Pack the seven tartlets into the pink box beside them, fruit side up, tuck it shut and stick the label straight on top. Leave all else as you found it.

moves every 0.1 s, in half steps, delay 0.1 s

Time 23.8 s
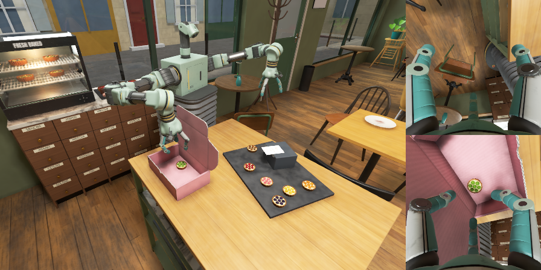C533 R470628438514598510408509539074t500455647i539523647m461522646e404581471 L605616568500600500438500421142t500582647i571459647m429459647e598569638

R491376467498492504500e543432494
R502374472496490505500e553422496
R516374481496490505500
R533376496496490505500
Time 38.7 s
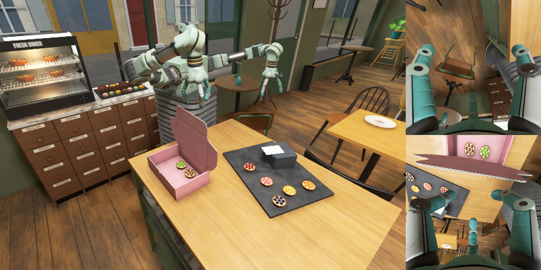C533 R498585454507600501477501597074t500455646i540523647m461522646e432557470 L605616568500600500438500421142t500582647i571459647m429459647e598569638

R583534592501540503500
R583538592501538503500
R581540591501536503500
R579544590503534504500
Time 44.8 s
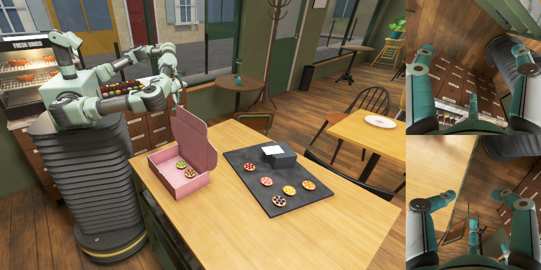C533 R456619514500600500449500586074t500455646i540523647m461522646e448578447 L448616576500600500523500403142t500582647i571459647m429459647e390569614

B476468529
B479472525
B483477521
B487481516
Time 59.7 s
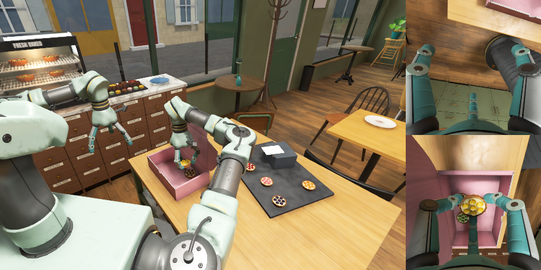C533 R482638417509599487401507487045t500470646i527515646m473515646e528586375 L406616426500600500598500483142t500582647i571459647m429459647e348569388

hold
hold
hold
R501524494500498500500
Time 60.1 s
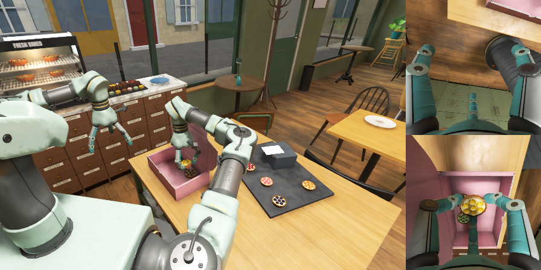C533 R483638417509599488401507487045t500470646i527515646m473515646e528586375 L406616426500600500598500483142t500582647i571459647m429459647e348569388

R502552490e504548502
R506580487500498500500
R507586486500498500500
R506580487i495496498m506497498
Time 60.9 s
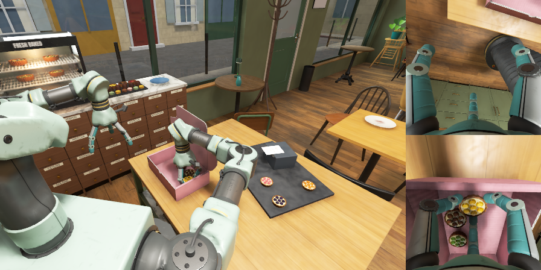C533 R484661414509599487401507485045t500470646i527514646m474515646e531602374 L406616426500600500598500483142t500582647i571459647m429459647e348569388

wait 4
R501498498t500503499i496497499m504497499
Rt500501500i499499500m501499500
Rt500499500i501500500m499500500
R502496496t500498500i502501500m498501500
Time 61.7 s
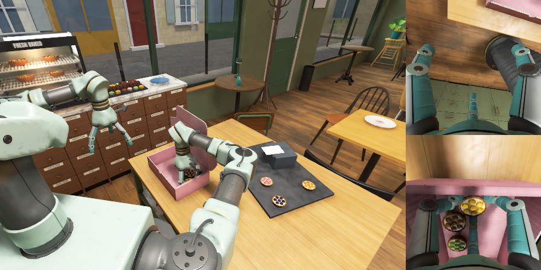C533 R484663414509599487401507485046t500469646i527514646m473515647e531604373 L406616426500600500598500483142t500582647i571459647m429459647e348569388

Rt500497500i503502500m497502500
Rt500496500i504502500m496502500
Rt500488500i510506500m490506500
Ri509506500
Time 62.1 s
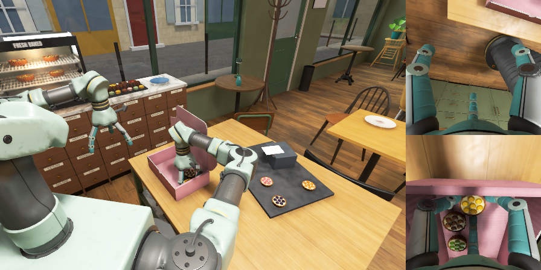C533 R484663413509599487401507485054t500465646i531516646m470517647e531604373 L406616426500600500598500483142t500582647i571459647m429459647e348569388

Ri507505500
Ri503503500m495503500
Rm496503500
Rm496503500
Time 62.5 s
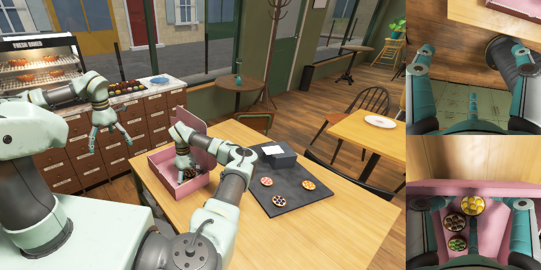C533 R484662413509599487401507485072t500455646i539522646m463521646e531604373 L406616426500600500598500483142t500582647i571459647m429459647e348569388

Rm496503500
hold
R501494498
R500472500
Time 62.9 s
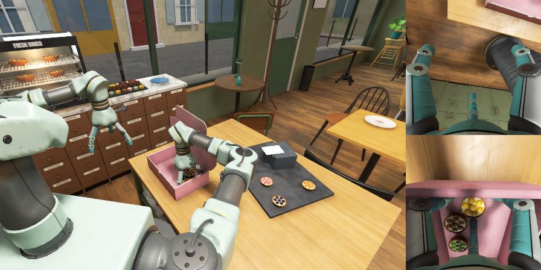C533 R484662414509599487401507485074t500455646i538522646m461523646e531604373 L406616426500600500598500483142t500582647i571459647m429459647e348569388

R497446501
R496412503m501499500
R499396497m502498500
R513400468
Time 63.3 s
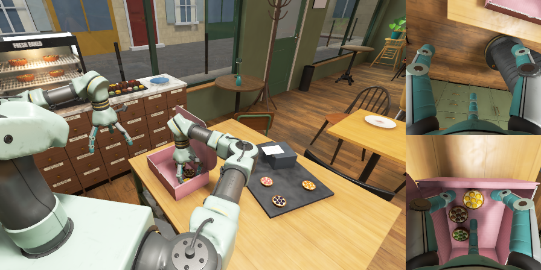C533 R484652414509599487401507485075t500455646i538522646m459524646e531598374 L406616426500600500598500483142t500582647i571459647m429459647e348569388

R531420435
R553454406500502500500
R567480395502506501500
R581502394501510503500e601528435
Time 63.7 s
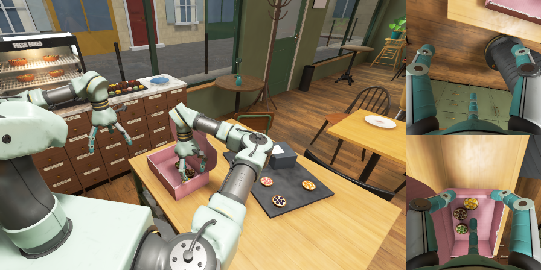C533 R491639400509599488401508486074t500455646i539522646m461523646e544589368 L406616426500600500598500483142t500582647i571459647m429459647e348569388

R592510404501512503500e600534423
R604514421502512501500
R615514439504514502500
R623516459504514502500
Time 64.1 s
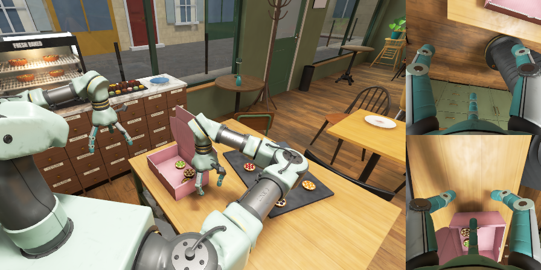C533 R507641387507599490400507493074t500455646i539522646m461523646e558593357 L406616426500600500598500483142t500582647i571459647m429459647e348569388

R628514476504516502500
R630514491502516501500
R630512501504518500500
R624510505506524501500
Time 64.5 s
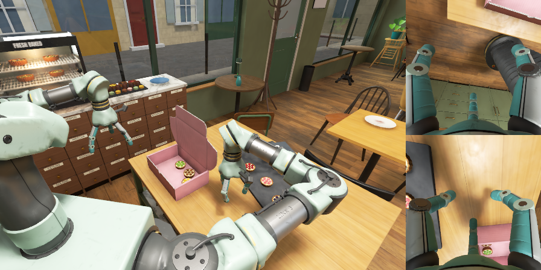C533 R530644383505599491400505503074t500455646i539522646m461523646e573595338 L406616426500600500598500483142t500582647i571459647m429459647e348569388

R613508504508528502500
R592508501510534502500
R575508500510538502500
R580504500510538502500
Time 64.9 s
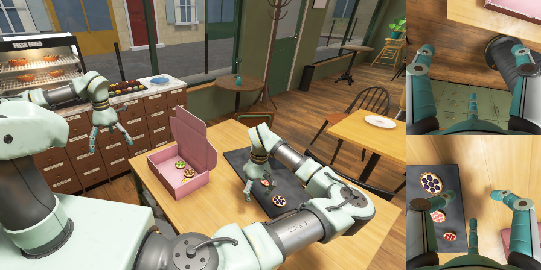C533 R550646384502600495402503522074t500455646i539522646m461522646e580595325 L407616426500600500598500483142t500582647i571459647m429459647e348569388

R595502500510532502500
R611508499506520501500
R607520497
R580536498
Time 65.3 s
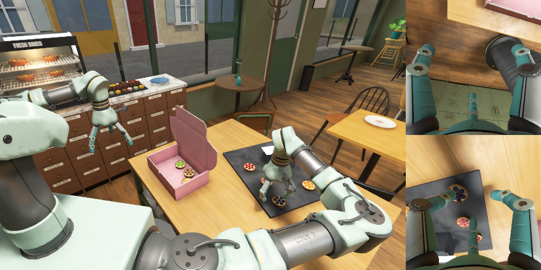C533 R570649384499600500408500539074t500455646i539522646m461522646e583597315 L407616426500600500598500483142t500582647i571459647m429459647e348569388

R547544500
R518534500
R505516498
hold
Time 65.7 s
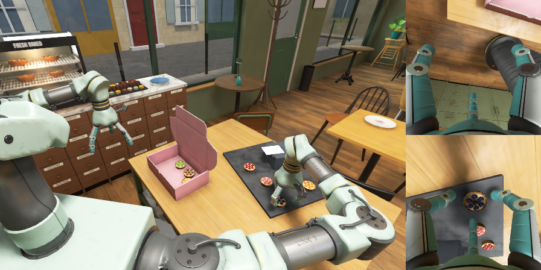C533 R577655385500600500408500539074t500455646i539522646m461522646e583599314 L407616426500600500598500483142t500582647i571459647m429459647e348569388

hold
R496496498
hold
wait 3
R494496499
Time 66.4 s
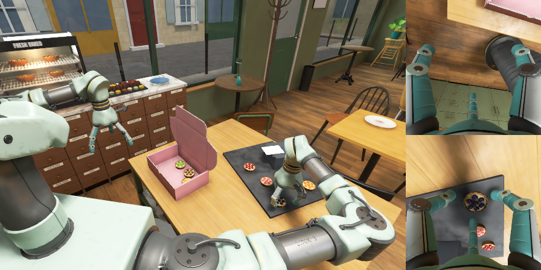C533 R577656385500600500408500539074t500455646i539522646m461522646e583599314 L407616426500600500598500483142t500582647i571459647m429459647e348569388

hold
hold
hold
R495506502t500502500i498499500m502499500
R491518505i497498500m503498500
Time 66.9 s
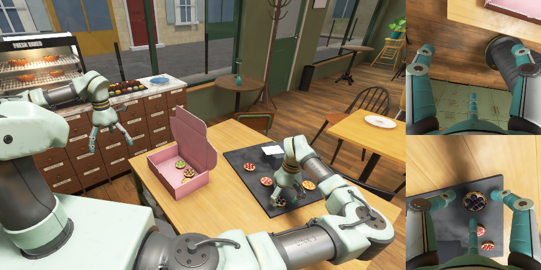C533 R576656385500600500408500539074t500455646i539522646m461522646e583599314 L407616426500600500598500483142t500582647i571459647m429459647e348569388

R491528505t500506500i492496499m508496499
R495528502t500501500i498499500m502499500
R497518501t500505499i494497499m506497499
Rt500499501i502501501m498501501
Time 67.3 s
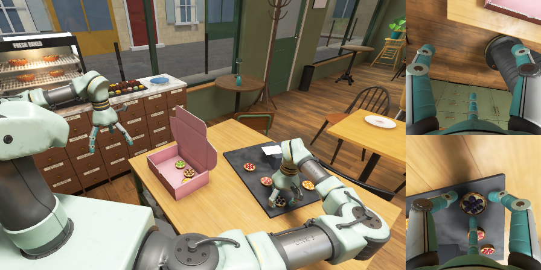C533 R575661386500600500408500539064t500459646i534520646m466520646e583601315 L407616426500600500598500483142t500582647i571459647m429459647e348569388

Rt500499501
Rt500498501
R497498496i503502500
Rt500505500i497498500m504498500
Rt500513500i490494500m511494500
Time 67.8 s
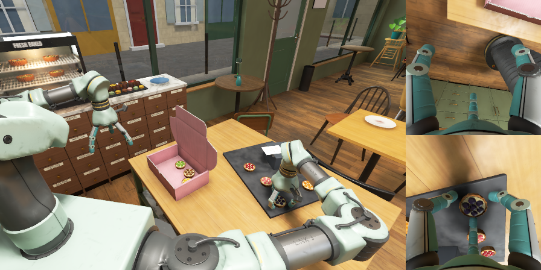C533 R575661386500600500408500539066t500459647i535520647m465520647e583602315 L407616426500600500598500483142t500582647i571459647m429459647e348569388

R499498497t500504500i498499500m502499500
R499498497500502500500t500505498i493496498m507496498
Rt500506498i492495498m509495498
Ri491495498m509494498
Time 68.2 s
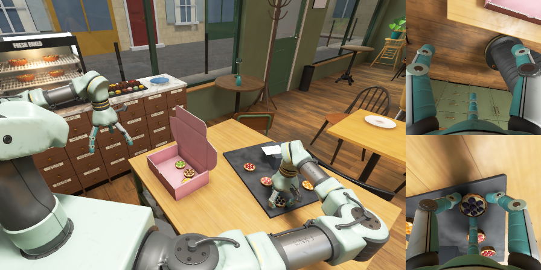C533 R575661386500600500408500540051t500467646i529517646m471517646e583602315 L406616426500600500598500483142t500582647i571459647m429459647e348569388

hold
hold
Rm507496498
hold
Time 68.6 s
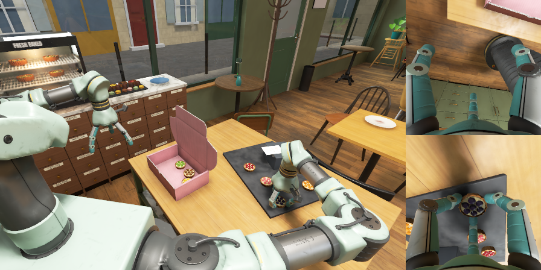C533 R575661386500600500408500540047t500468646i527516646m472516646e583602315 L407616426500600500598500483142t500582647i571459647m429459647e348569388

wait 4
R498492499
R494472499
R484448497
R452438495
R417444492
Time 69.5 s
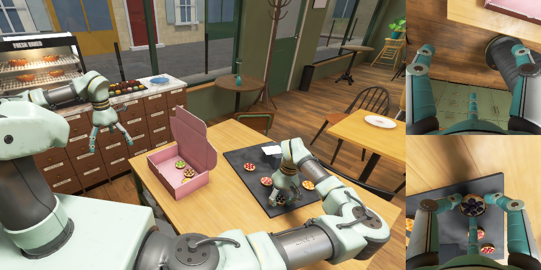C533 R575658386500600500408500540046t500469646i527516646m473515646e583600315 L407616426500600500598500483142t500582647i571459647m429459647e348569388

R389462492502502501500
R378478491501508503500
R374490491501512503500
R374492491502514505500
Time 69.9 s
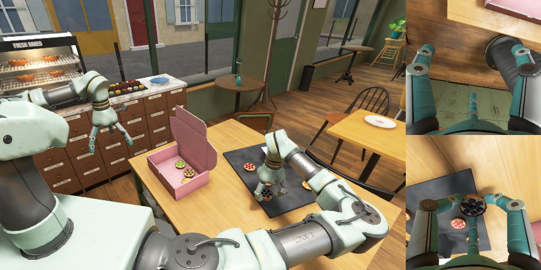C533 R555650384499600501410499543046t500469646i526515646m473515646e581599320 L406616426500600500598500483142t500582647i571459647m429459647e348569388

R375486492504516506500
R377480493504520506500
R377476493504524506500
R377474493506528507500
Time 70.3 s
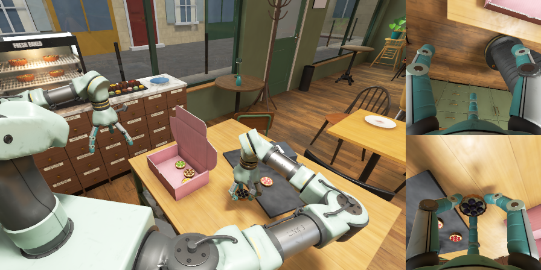C533 R535648383497600503414496551046t500469646i526515646m473515646e579602327 L407616426500600500598500483142t500582647i571459647m429459647e348569388

R379476498505530509500
R381478508505530509500
R388482531505528509500
R397482555506526507500i495496498
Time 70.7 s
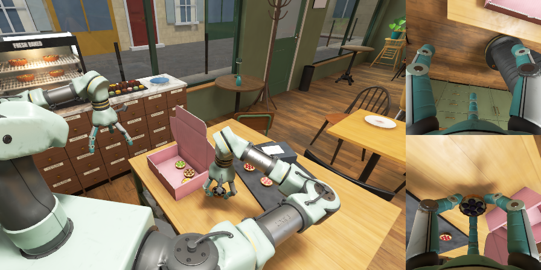C533 R510644384493600507426490567046t500469646i526515646m473515646e568606344 L406616426500600500598500483142t500582647i571459647m429459647e348569388

R407482576505520504500
R418480585503516504500
R425478593503514504500
R428476597503512504500
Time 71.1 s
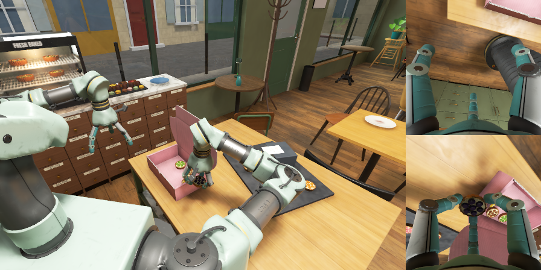C533 R495642396492599510435487575045t500469646i526515646m473515646e557606356 L406616426500600500598500483142t500582647i571459647m429459647e348569388

R430476597503510504500
R432478598504508502500
R434478597
R434480599
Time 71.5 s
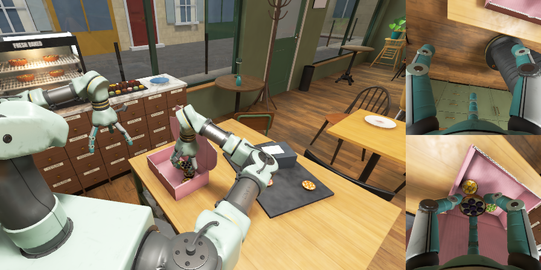C533 R482638414491599511440485579045t500469646i526515646m474515646e541602369 L406616426500600500598500483142t500582647i571459647m429459647e348569388

R434484599
R436490598
R444504586
R456516570
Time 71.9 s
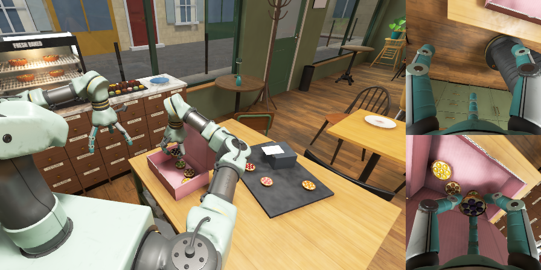C533 R469635433491599512441485580045t500469646i526515646m474515646e522596377 L406616426500600500598500483142t500582647i571459647m429459647e348569388

R473516543
R489506519
hold
hold
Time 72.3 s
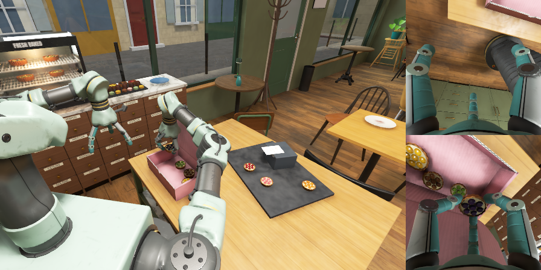C533 R462638443491599512441485579045t500469646i526515646m474515646e509595380 L406616426500600500598500483142t500582647i571459647m429459647e348569388

R502498496502500501500
hold
hold
hold
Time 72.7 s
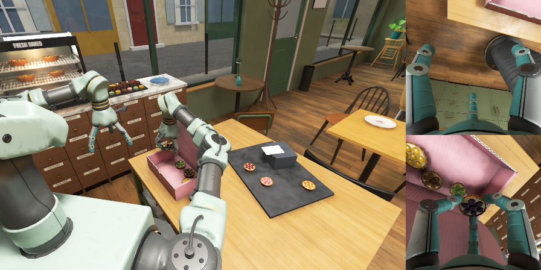C533 R462638443491599513441484579045t500469646i526515646m474515646e509595380 L406616426500600500598500483142t500582647i571459647m429459647e348569388

hold
R504496495
R507496494
hold
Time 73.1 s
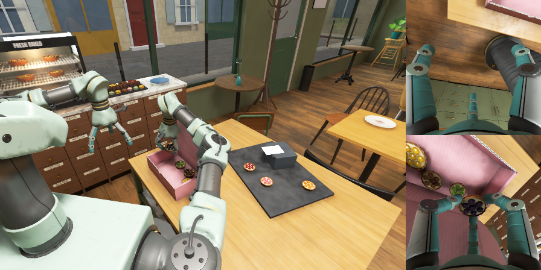C533 R463638443491599513441484579045t500469646i526515646m474515646e509595380 L406616426500600500598500483142t500582647i571459647m429459647e348569388

R504498495
hold
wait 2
R490522498499504502500
R482548500499508502500
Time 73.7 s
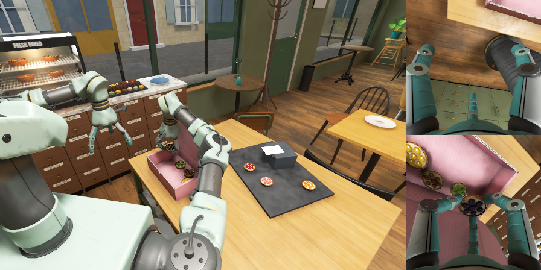C533 R463638443491599513441484579045t500469646i526515646m474515646e510596380 L406616426500600500598500483142t500582647i571459647m429459647e348569388

R480576504
R488586507
R493582506
R494570504
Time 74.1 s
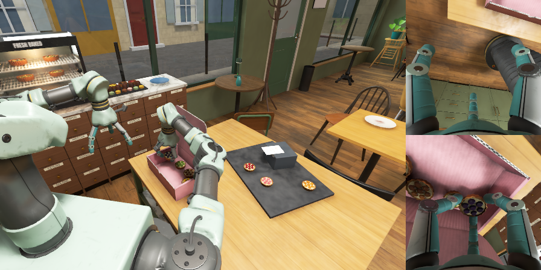C533 R460652445491599512444484581045t500469646i526515646m474515646e506603380 L406616426500600500598500483142t500582647i571459647m429459647e348569388

R496552503e481524498
R497538501e482512500
R500520500
R501508498
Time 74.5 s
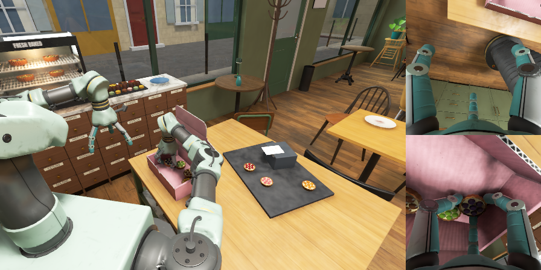C533 R459662446491599513444484581045t500469646i526515646m474515646e504609379 L406616426500600500598500483142t500582647i571459647m429459647e348569388

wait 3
Rt500504499i496498499m504498499
Rt500501500i499499500m501499500
Rt500499500i501500500m499500500
Rt500498500i502501500m498501500
R502496496t500497500i503502500m497502500
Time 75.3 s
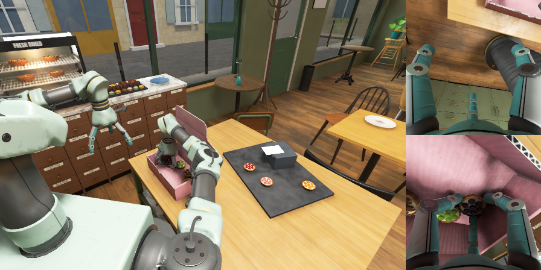C533 R459663446491599513444484581048t500468647i527515646m472515646e503609379 L406616426500600500598500483142t500582647i571459647m429459647e348569388

Rt500496500i504502500m496502500
Rt500489500i510506500m490506500
hold
Rt500491500
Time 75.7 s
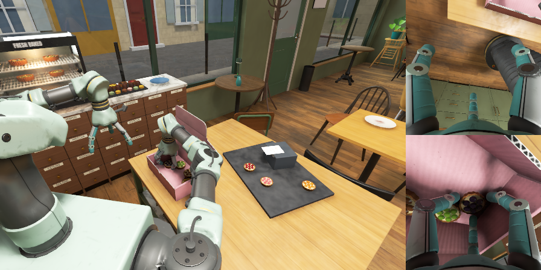C533 R459663446491599513444484581062t500461647i534519646m466519646e503609379 L406616426500600500598500483142t500582647i571459647m429459647e348569388

Rt500494500
R502498496
Rt500496500i501501500m499501500
hold
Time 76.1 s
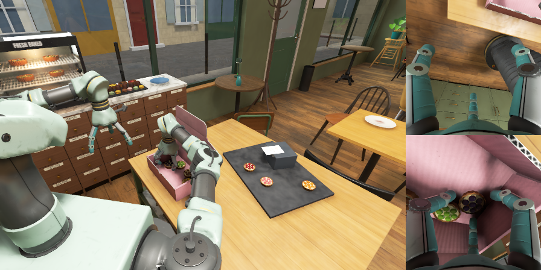C533 R459662446491599513444484581073t500455646i538522646m462522646e503609379 L406616426500600500598500483142t500582647i571459647m429459647e348569388

hold
R502494496
R503474495
R503448493t500500501
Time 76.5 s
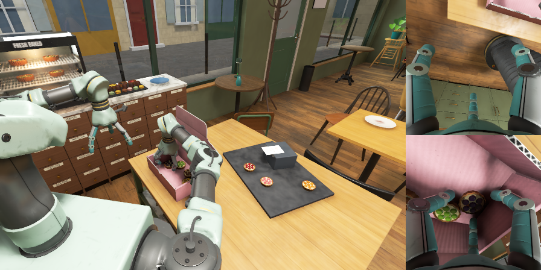C533 R459662446491599512444484581075t500453646i539522646m461522646e503609379 L406616426500600500598500483142t500582647i571459647m429459647e348569388

R506416492t500502500
R509398486
R523400465t500502500
R540416439
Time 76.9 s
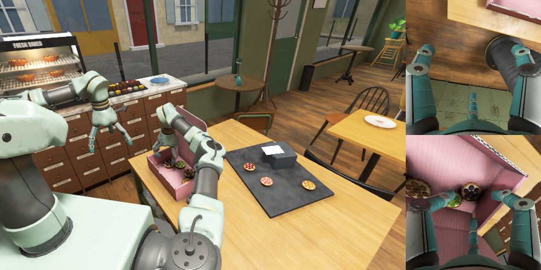C533 R460645444491599513444484581074t500454646i539522646m461522646e508599380 L406616426500600500598500483142t500582647i571459647m429459647e348569388

R558446414
R568470402500498500500
R572490394498490499500
R573500393498484499500
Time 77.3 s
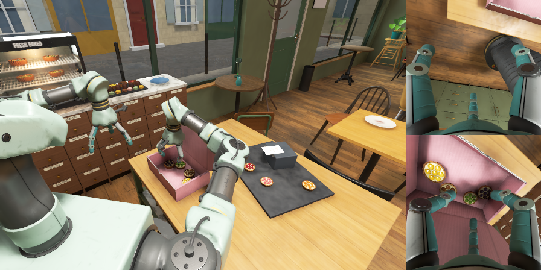C533 R470638430491599514443484581074t500455647i539522646m461522646e523597377 L406616426500600500598500483142t500582647i571459647m429459647e348569388

R573506393496478498500
R574508394497476496500
R576510394497476496500
R579510398497474496500
